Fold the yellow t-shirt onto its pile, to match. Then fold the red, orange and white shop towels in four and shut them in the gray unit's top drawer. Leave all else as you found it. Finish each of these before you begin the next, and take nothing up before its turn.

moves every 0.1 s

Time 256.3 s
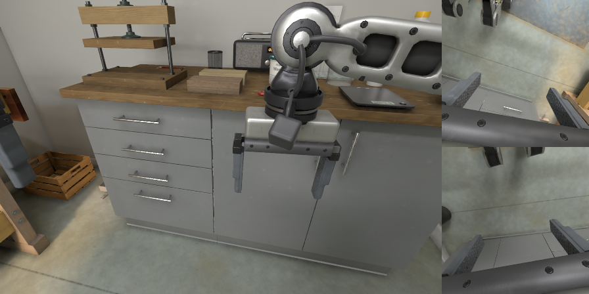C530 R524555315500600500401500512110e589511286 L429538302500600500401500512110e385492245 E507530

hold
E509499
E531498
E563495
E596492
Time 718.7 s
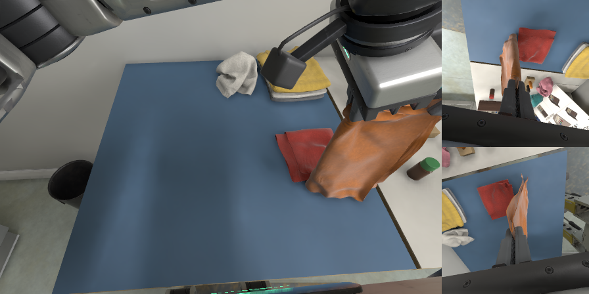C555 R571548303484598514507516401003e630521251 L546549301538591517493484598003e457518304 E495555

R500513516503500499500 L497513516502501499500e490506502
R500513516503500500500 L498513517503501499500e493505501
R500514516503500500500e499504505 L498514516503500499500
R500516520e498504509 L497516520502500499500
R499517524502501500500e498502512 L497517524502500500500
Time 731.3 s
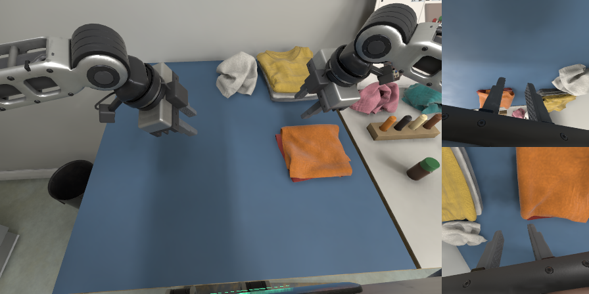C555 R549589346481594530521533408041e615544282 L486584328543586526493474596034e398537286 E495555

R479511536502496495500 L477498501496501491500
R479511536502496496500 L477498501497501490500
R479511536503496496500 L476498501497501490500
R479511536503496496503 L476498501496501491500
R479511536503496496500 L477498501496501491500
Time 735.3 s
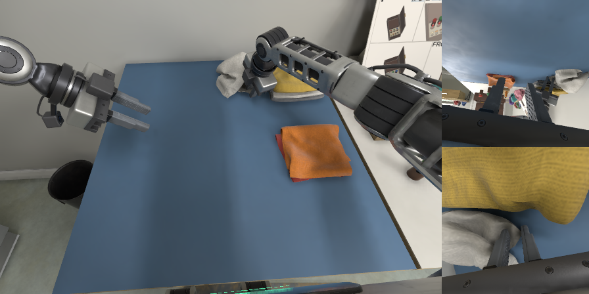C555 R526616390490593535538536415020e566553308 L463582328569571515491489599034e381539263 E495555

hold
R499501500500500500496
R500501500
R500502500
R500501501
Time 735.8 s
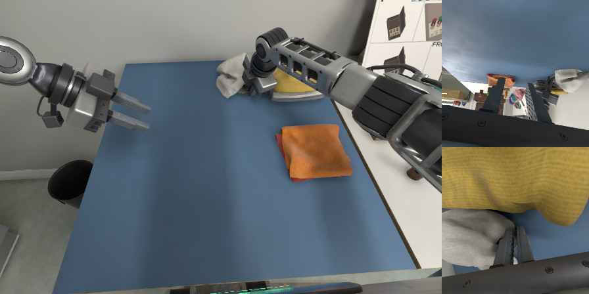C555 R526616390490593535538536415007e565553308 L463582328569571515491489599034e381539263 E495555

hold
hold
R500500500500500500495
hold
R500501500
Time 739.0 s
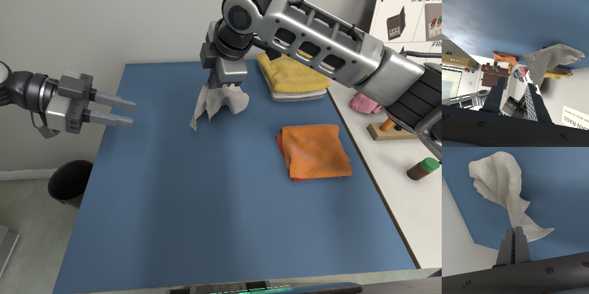C555 R496579354472590533522539411002e575550308 L456579329589545511490496599034e380545257 E495555

R491472482499501505500 L496497501499501493500
R495468485499501504500 L498497501499500494500e500501500
R499465489500502502500 L499498501500499494500
R501463492500502502500 L500498501500498495500
R501462493500502502500 L500498501500499495500
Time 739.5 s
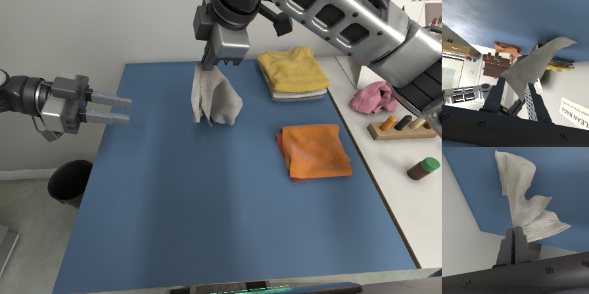C555 R495560347468589533517540410002e575543310 L456577330593535511489499599034e380546257 E495555

R502463492500502503500 L500497501500499494500
R502463492501502503500 L500498502500499494500
R502463492501502502500 L500498502500499494500
R501462492500502502500 L500498501500499494500
R501463492500502502500e497475504 L500498501500498495500
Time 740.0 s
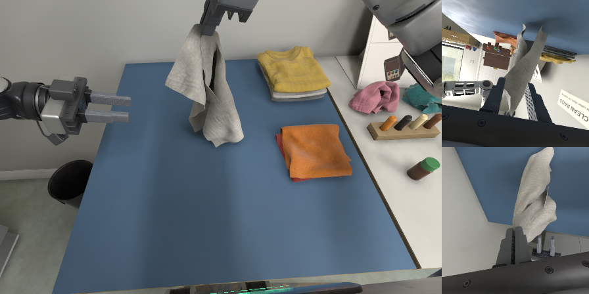C555 R495540343465587535512541410002e573534312 L455576330596525513487500599034e381549256 E495555

R502463493500502502500e503470502 L500497501501498495500e502509496
R503464494501502502500e503471501 L501498500501499496500
R503464495502501502500e504471499 L502498500500499497500e503508498
R504465496502501502500e505470498 L502498501500499497500e503508498
R504465497501501502500e504472497 L502498500e503507498
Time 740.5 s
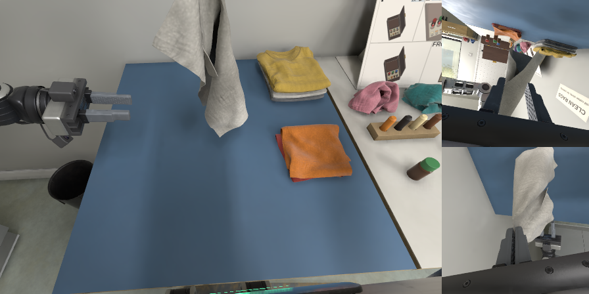C555 R497521340463585538508544410002e575519312 L456575331597518515485500599034e382553254 E495555

R504465497501501502500e504471495 L502498500500499498500e502506498
R504467497502501501500e504472494 L502498500500499498500e502506498
R503475498 L502498500501500498500e502506499
R501483499 L503497500501500498500e503506499
R499488500 L503497501e503506499
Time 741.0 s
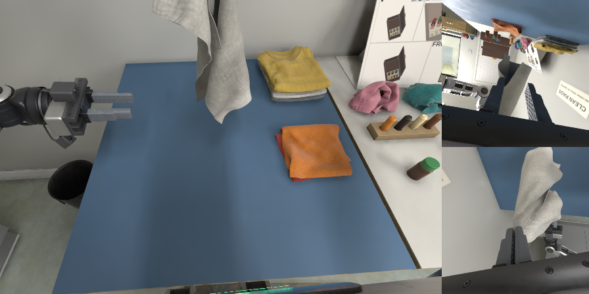C555 R499508339463584540507545411002e576507310 L457574331598515516484500599034e383556253 E495555

R500489500 L503497500500500499500e503505500
R500493500
hold
hold
hold
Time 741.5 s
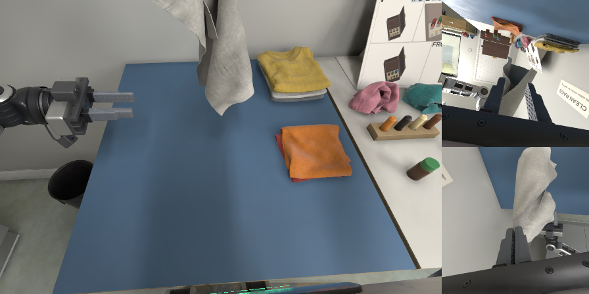C555 R498506339463584540507545411002e575505310 L458573331598514516484500599034e384558253 E495555

hold
hold
hold
hold
hold
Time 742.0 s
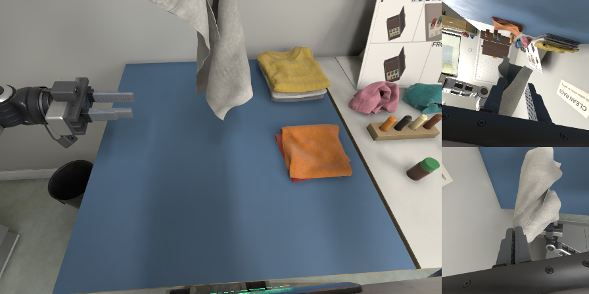C555 R498506339463584540507545411002e575505310 L458573331598514516484500599034e384558253 E495555

hold
hold
hold
hold
hold
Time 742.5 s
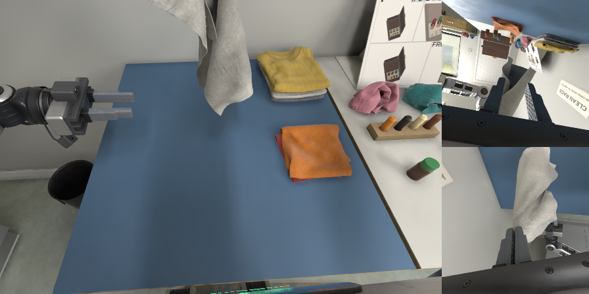C555 R498506339463584540507545411002e575505310 L458573331598514516484500599034e384558253 E495555

hold
hold
hold
hold
hold
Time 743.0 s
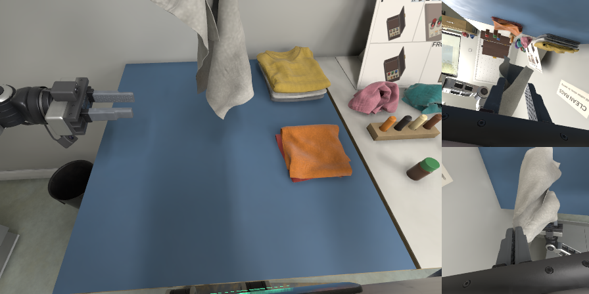C555 R498506339463584540507545411002e575505310 L458573331598514516484500599034e384558253 E495555

hold
hold
hold
hold
hold
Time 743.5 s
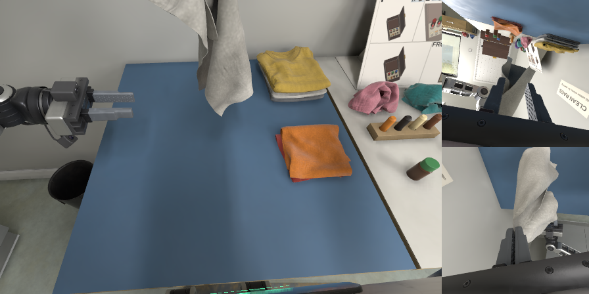C555 R498506339463584540507545411002e575505310 L458573331598514516484500599034e384558253 E495555

hold
hold
hold
hold
hold
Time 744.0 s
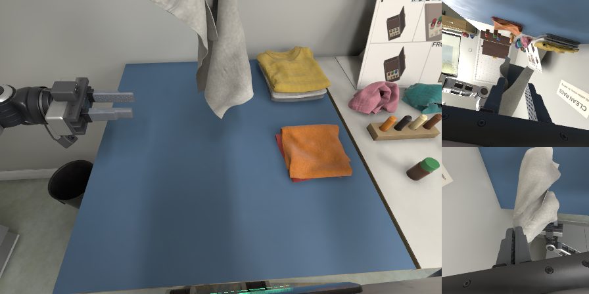C555 R498506339463584540507545411002e575505310 L458573331598514516484500599034e384558253 E495555

hold
hold
hold
hold
hold
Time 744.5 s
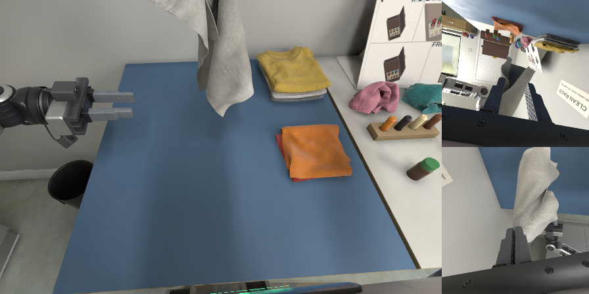C555 R498506339463584540507545411002e575505310 L458573331598514516484500599034e384558253 E495555

hold
hold
hold
hold
hold
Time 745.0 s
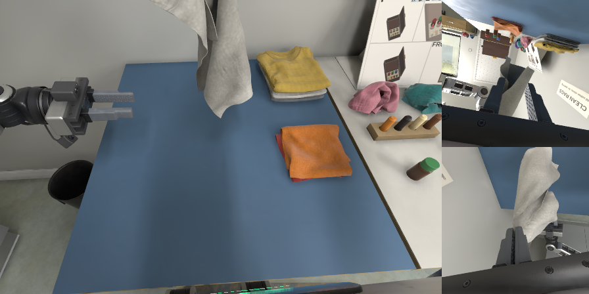C555 R498506339463584540507545411002e575505310 L458573331598514516484500599034e384558253 E495555

hold
hold
hold
hold
hold
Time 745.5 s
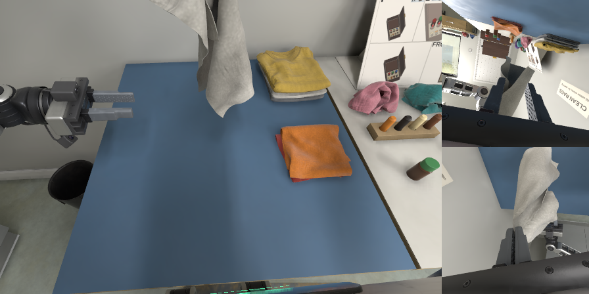C555 R498506339463584540507545411002e575505310 L458573331598514516484500599034e384558253 E495555

hold
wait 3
R500496501 L508500500501499495500
R500492502e501492497 L515500500501498490500e512522496
R500490502e501490497 L519500499502498488500e517530494
R500490502 L518500499502498489500e519530494
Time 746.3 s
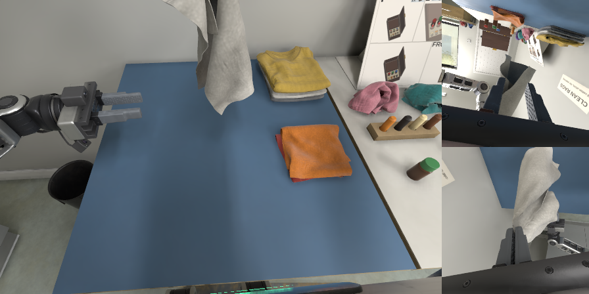C555 R499503339463584540507545411002e575502309 L463573330598503518482500598034e388565252 E495555

R500490502 L518500500502497489500e520529494
R500490503 L517500500502497488500e523529493
R500488503 L518499499503497488500e526528493
R500486503e499487496 L519498500503497489500e528527493
R500485503e501484493 L520497500503497489500e530526493
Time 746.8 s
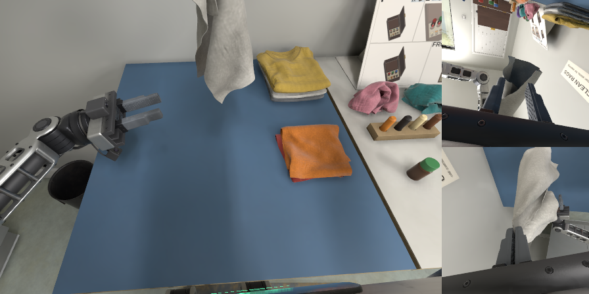C555 R498497341463584540507545411002e573498308 L473573330596481523477500597034e400580248 E495555

R500485503e499486494 L519497500503496488500e532525493
R500485503e496489496 L519497500503496488500e531521494
R499486503 L519497500503497489500
R499486503 L519497500503497489500
R500486503 L519497500503496489500e533515495
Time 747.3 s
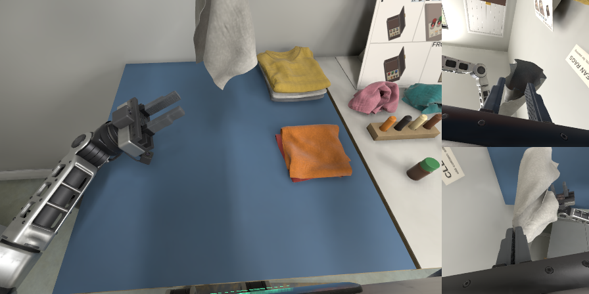C555 R498489342463584540507545411002e570492306 L483571330588460527471500596034e416591246 E495555

R500490503 L517495501503497491500e533514496
R500494502 L514492503503497493500
R500497501 L513491504502498494500
R500497501 L513491504502498494500
R500497500 L513491504502498494500
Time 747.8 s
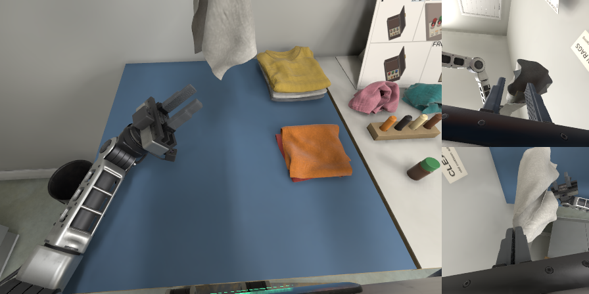C555 R498486343463584540507545411002e568489305 L491567332580447529466500594034e430595246 E495555

R500497501 L513491504502497494500
R500497501 L513490504502497494500
R500497501 L512492503502498494500
L507495502
hold
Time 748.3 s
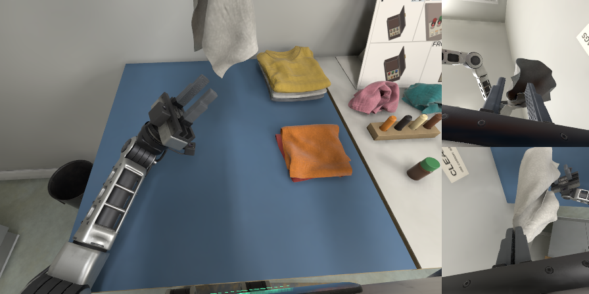C555 R498484344463584540507545411002e568488305 L497563333573438530463500593034e439596247 E495555

hold
hold
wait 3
L505496502
L510492505
L513489506
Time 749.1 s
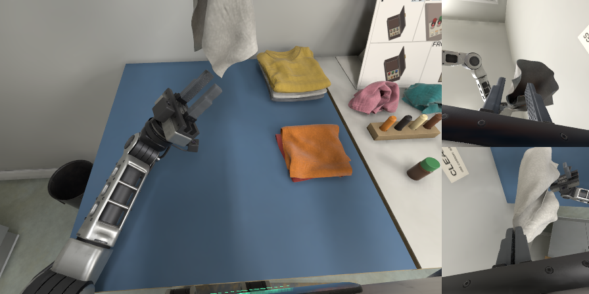C555 R498484344463584540507545411002e568488305 L499560335573439530463500593034e440596248 E495555

L512490506
L512490506
L511490505
L507494503
hold
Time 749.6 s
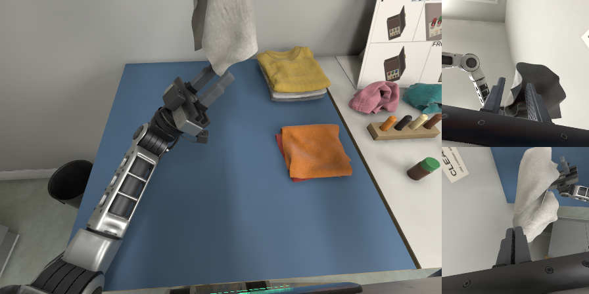C555 R498484344463584540507545411002e568488305 L504556337573439530463500593034e443595252 E495555

hold
L500500500500499500489
hold
hold
hold
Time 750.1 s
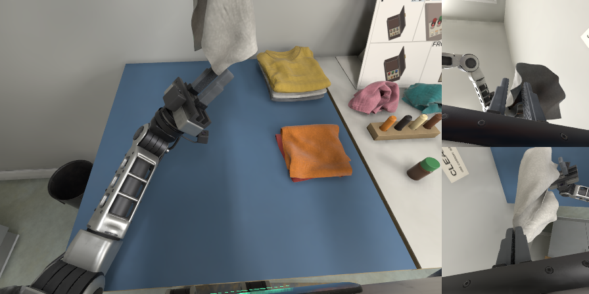C555 R498484344463584540507545411002e568488305 L505556337573439530462500592023e444595252 E495555

L500500500500500500489
hold
hold
hold
L500500500500500500494
L500500500500500500494
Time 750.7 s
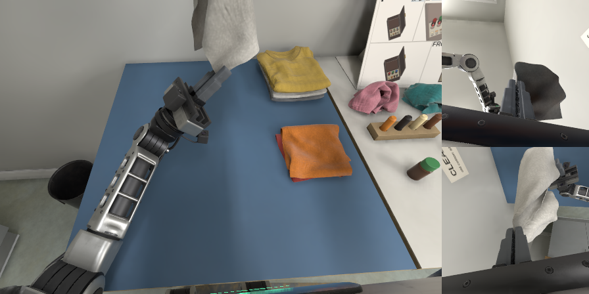C555 R498484344463584540507545411002e568488305 L505556337573439530462500592003e444595252 E495555

L500500500500500500495
hold
hold
hold
R507505500500500502500 L494497501498501505500e480497503
R513510500500499503500 L488494501496502511500e464494506
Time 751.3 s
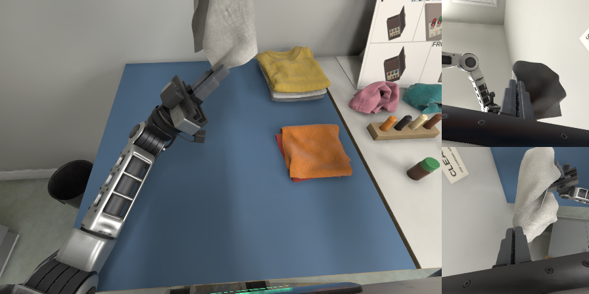C555 R500486344461583540506546411002e569489305 L503555337576443531463500593002e441595252 E495555

R517512500500498504500 L486493502495503514500
R516512499499498503500 L486493502495503514500
R516511499499498503500 L486493501495502514500
R516511500500499503500 L486494501495502514500
R516512500500499503500 L486494501495503514500
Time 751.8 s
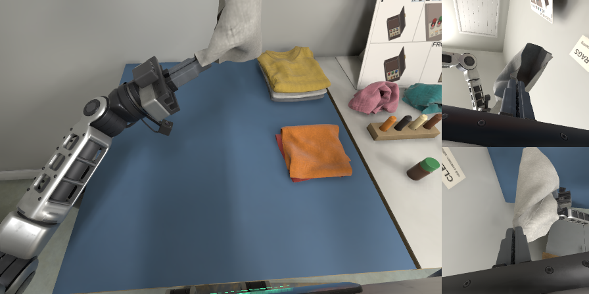C555 R509492343455581539506546411002e581498306 L496552338589467531467500594002e419588257 E495555

R516513500499498503500 L486493501495503514500
R516516500498497504500 L487490501495502514500
R516519501498497506500 L488488501496502514500e464466514
R517522501498497506500 L489487501496501514500
R517522501498497506500 L489487500496501514500
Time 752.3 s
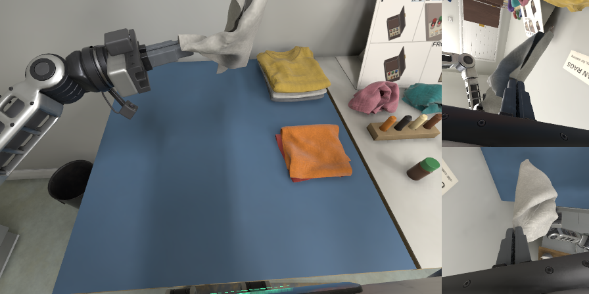C555 R517502344446577534506544410002e592509304 L489546339595494530470500595002e400572264 E495555

R516522501498497506500 L488487500496501514500
R516522501497497506500e523520488 L488487500495502514500
R516522502497497506500e522521487 L488487501495502514500
R515522501498497506500 L489486501496501514500
R510524500497497507500 L493485501495498515500
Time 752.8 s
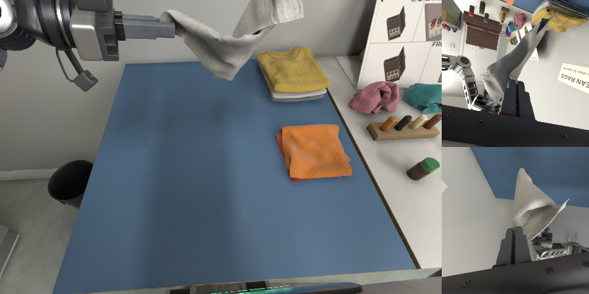C555 R525514344436572527507541409002e603521298 L483539339594521528472500596002e390554270 E495555

R506525500496497507500 L498483501494496515500
R504526500495497507500 L500481501494495515500
R503526500495498507500 L501481501494494515500
R502526500495498508500 L501481501494494515500
R503526500495497508500 L500481500494494516500
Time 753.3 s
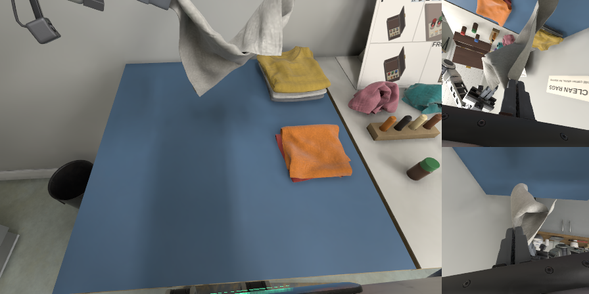C555 R527528344425564518506533406002e609532293 L483529339580550533462501592002e390536278 E495555

R503527500495497507500 L499481501494494516500
R502526499495497507500 L500481501494494515500
R497524499496498507500 L502483501494492512500e512469513
R491523499496499506500e501512495 L504486501495489509500
R487522498495499505500e499511497 L504487501496488507500
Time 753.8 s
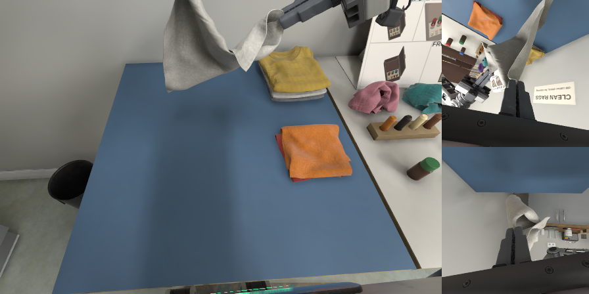C555 R525541344417556510506526404002e611541288 L484520340561570538448500585002e396520286 E495555

R487522498495499505500e497511499 L504487501496489507500
R487523498495499505500 L505487501496489507500
R487523498495499505500 L505487501496488507500
R487522499496499505500 L505487501496488507500
R487522499496499505500 L505487500496489508500
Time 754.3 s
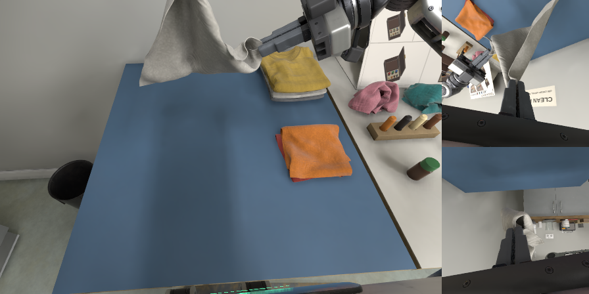C555 R518552343412548504506519402002e609548287 L486513340543579543431498572002e405507290 E495555

R487522498495498505500 L505487500496489508500
R489521498495499505516 L504488500496489507500
R492516499497499504500 L504491500496488502500
R495512500498500503529 L503495500497487498500
R496509500499500502500 L503497501497487496500
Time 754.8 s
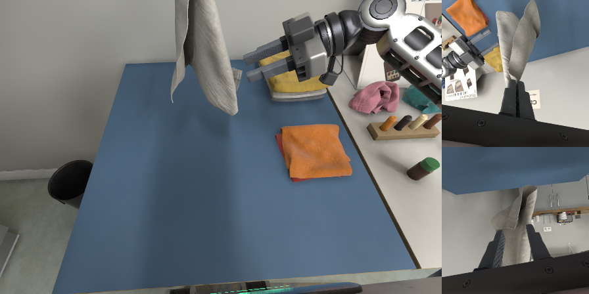C555 R514561342409541499507513401036e606555287 L488509340529585545417499556002e414498292 E495555

R499508499499500502500 L503497501497488496500
R507507498498501504500 L502498500497489496500
R516507496497502506500 L502498500498490496500
R520506494497503506500 L502499500498491496500
R520506494497503506500 L501499500497492497500
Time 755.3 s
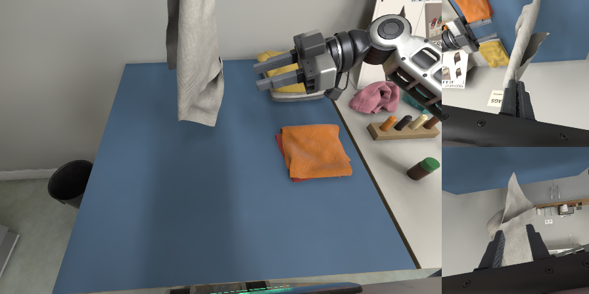C555 R520565340406533501503509400036e609558281 L489508341527585546408508539002e416496293 E495555

R520505494497504507500 L500499500497492497500
R521506495496504507497e513500481 L501498500497492496500
R521506494496503507500 L502499500498491496500e502495499
R520506495497503506500 L502499500498491497500
R520506495497503506500 L501499500498492497500
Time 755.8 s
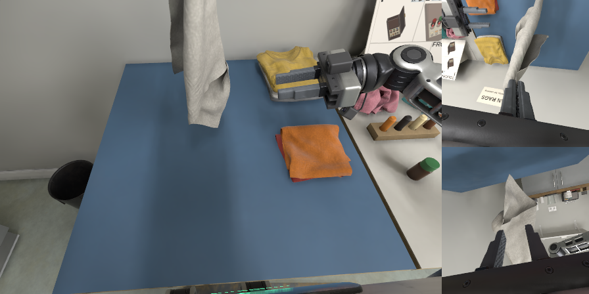C555 R531568337403522505495503400033e615559271 L490507341524585546404515524002e417495293 E495555

R519506495497503506500 L501498500498493497500
R512504497498502504500 L501499500498495498500
R504501499 L500499500499498499500
hold
hold
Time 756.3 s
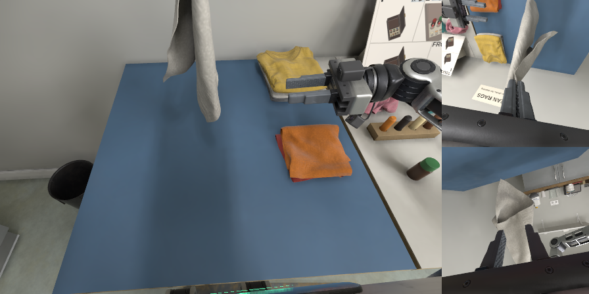C555 R535569336402517507493500400033e617559266 L490507341524586545403518518002e418494293 E495555

hold
hold
hold
hold
hold
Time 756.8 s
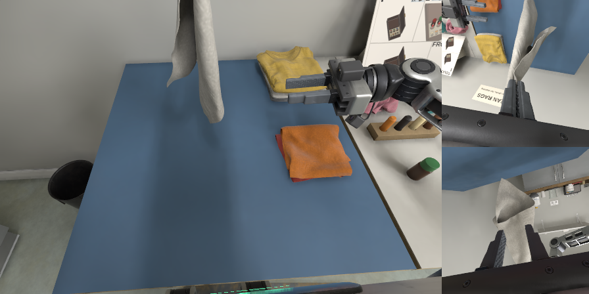C555 R535570336402517507493500400033e617559266 L490507341524586545403518518002e418494293 E495555

hold
hold
hold
hold
hold
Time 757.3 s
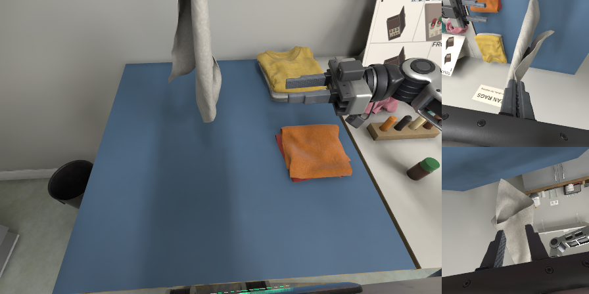C555 R535569336402517507493500400033e617559266 L490507341524586545403518518002e418494293 E495555

hold
hold
hold
hold
hold
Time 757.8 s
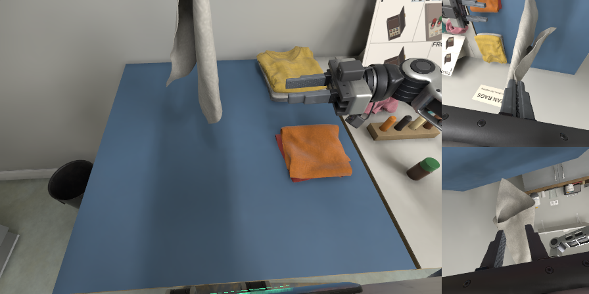C555 R535569336402517507493500400033e617559266 L490507341524586545403518518002e418494293 E495555

hold
hold
hold
hold
hold
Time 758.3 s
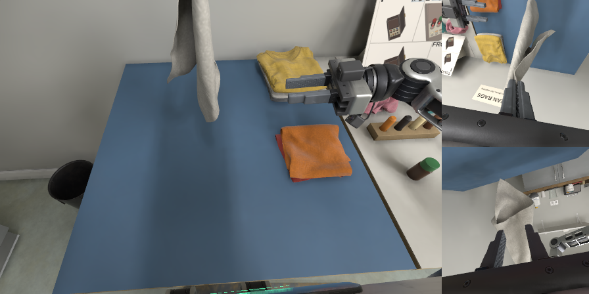C555 R535570336402517507493500400033e617559266 L490507341524586545403518518002e418494293 E495555

hold
hold
hold
hold
hold
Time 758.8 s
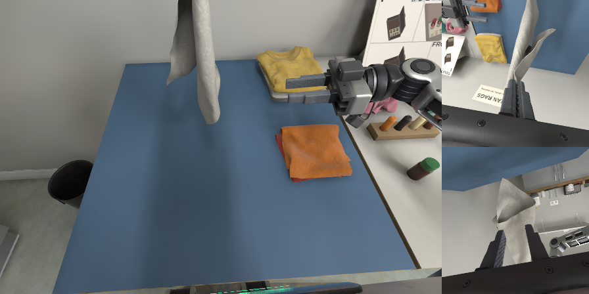C555 R535570336402517507493500400033e617559266 L490507341524586545403518518002e418494293 E495555

hold
hold
hold
hold
hold
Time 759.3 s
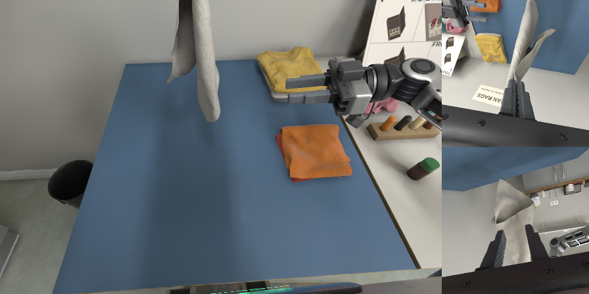C555 R535570336402517507493500400033e617559266 L490507341524586545403518518002e418494293 E495555

hold
hold
hold
hold
hold
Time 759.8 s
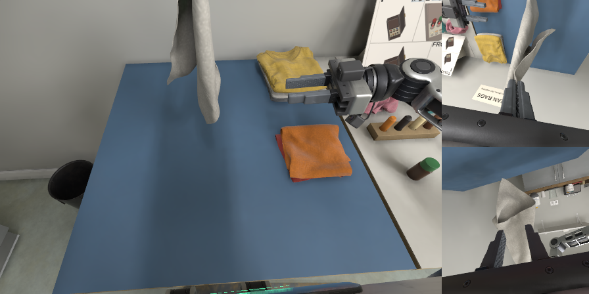C555 R535570336402517507493500400033e617559266 L490507341524586545403518518002e418494293 E495555

hold
hold
R500500500500500500497
R500500499500499500500 L500500500500501500500
R499499499 L500500499500503500500
R498498500500499501500 L500499499500505500500
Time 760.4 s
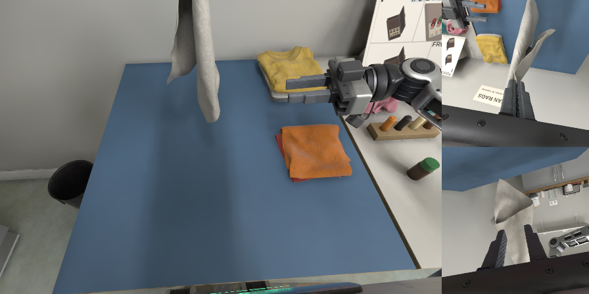C555 R535569336402517506494500400030e617559266 L490507341525586545404518520002e417495293 E495555

R498498500500498501500 L500499498500507500500
R498498500500497501500 L500498498500509500500
R497497500500497500500 L499498498500510500500
R496497500500497500500 L499498498500511499500
R496496500500497501500 L499498497500513499500
